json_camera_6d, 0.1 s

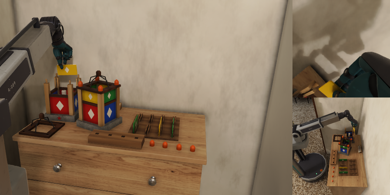R -414 -155 1347, 5 96 28, 6 -29 96, 0, tips 15 40 122, 23 54 121, 6 53 123, -8 28 65, -17 31 56. Base. Camera 1492, 3 -95 -33
{"arm": {"position": [-0.414, -0.155, 1.347], "rotation": [-0.997, 0.028, 0.075, 0.064, -0.286, 0.956], "gripper": 0.000, "thumb": [0.015, 0.040, 0.122], "index": [0.023, 0.054, 0.121], "middle": [0.006, 0.053, 0.123], "ring": [-0.008, 0.028, 0.065], "little": [-0.017, 0.031, 0.056]}, "base": [0.000, 0.000, 0.000]}

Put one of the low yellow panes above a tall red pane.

{"arm": {"position": [-0.414, -0.150, 1.349], "rotation": [-0.997, 0.030, 0.077, 0.065, -0.302, 0.951], "gripper": 0.000, "thumb": [0.016, 0.052, 0.117], "index": [0.022, 0.050, 0.120], "middle": [0.005, 0.046, 0.119], "ring": [-0.008, 0.028, 0.064], "little": [-0.017, 0.031, 0.057]}, "base": [0.000, 0.000, 0.000]}
